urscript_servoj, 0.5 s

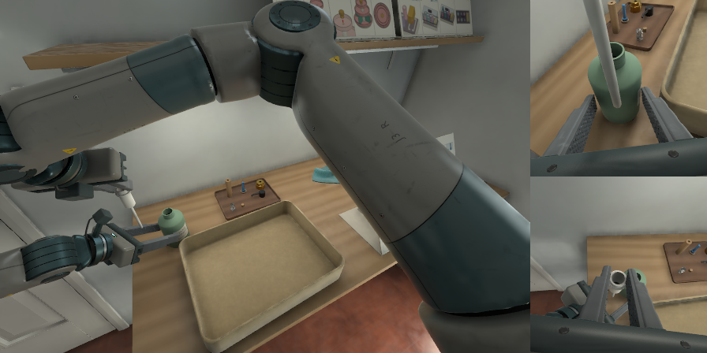R joints 118 -10 -96 97 -105 89 -72, 571 202 293, 67 0 -74, 1 -100 0, 23. L joints 73 61 -93 124 -141 31 -139, 617 170 72, 59 -57 -57, -70 -71 -1, 67. Torso joints 625. Head -14 36. Camera 140 -18 586, 78 -20 -59, -24 -97 0
servoj([2.0510, -0.1817, -1.6701, 1.6975, -1.8338, 1.5490, -1.2493]) # right
rq_move(209) # right
servoj([1.2695, 1.0727, -1.6159, 2.1708, -2.4536, 0.5439, -2.4343]) # left
rq_move(122) # left
set_torso([0.625])
set_head([-0.2436, 0.6272])

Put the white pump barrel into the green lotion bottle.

rq_move(217) # right
servoj([1.2660, 1.0520, -1.6111, 2.1533, -2.4583, 0.5476, -2.4312]) # left
rq_move(126) # left
set_head([-0.2409, 0.6274])
